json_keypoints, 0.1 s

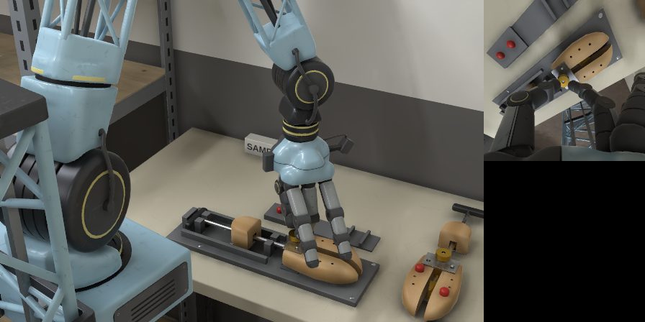R 455 -108 92, -2 -1 -100, -50 -86 1, 12, tips 0 -19 176, 30 123 158, 0 17 178, -30 125 157. Camera -390 -672 795, 67 55 -49, 63 -78 -1
{"arm": {"points": [456.5, -106.6, 211.9, 462.8, -93.7, 91.6, 446.5, -121.6, 92.1], "thumb": [0.0, -18.8, 175.6], "index": [30.3, 123.1, 158.4], "middle": [0.0, 16.8, 177.8], "ring": [-30.3, 124.5, 156.8]}}

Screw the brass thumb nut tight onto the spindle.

{"arm": {"points": [457.1, -107.8, 211.9, 456.7, -92.4, 91.8, 454.3, -124.8, 92.0], "thumb": [0.0, -19.4, 175.5], "index": [30.3, 124.8, 156.5], "middle": [0.0, 17.3, 178.0], "ring": [-30.3, 124.9, 156.5]}}
